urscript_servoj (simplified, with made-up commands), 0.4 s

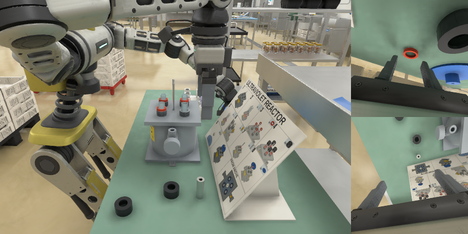R joints 138 57 -125 100 -65 93 -144, 420 -309 331, 0 0 -100, 0 100 0, 110. L joints 82 14 -121 52 -116 48 84, 664 195 32, 53 22 -82, -39 92 0, 53. Torso joints 378. Base. Camera 370 -763 523, -2 89 -45, 100 3 1
right: servoj([2.4070, 0.9929, -2.1772, 1.7399, -1.1348, 1.6291, -2.5179])
right: rq_move(0)
left: servoj([1.4396, 0.2505, -2.1118, 0.9124, -2.0267, 0.8362, 1.4619])
left: rq_move(133)
set_torso([0.378])
set_base([0.000, 0.000, 0.0000])

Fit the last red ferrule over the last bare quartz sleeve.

left: servoj([1.3985, 0.2259, -2.1119, 0.8560, -2.0344, 0.8097, 1.4565])
